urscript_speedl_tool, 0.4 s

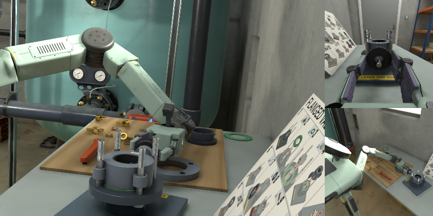R -4 286 906, -29 0 -96, -96 0 29, 54. Base. Camera 376, 2 20 98, 100 -8 0

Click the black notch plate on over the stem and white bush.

speedl(in_tool([-0.001, 0.001, 0.027, 0.00, 0.00, 0.00]), a=5)
rq_move(157)
set_base([0.000, 0.000, 0.000])
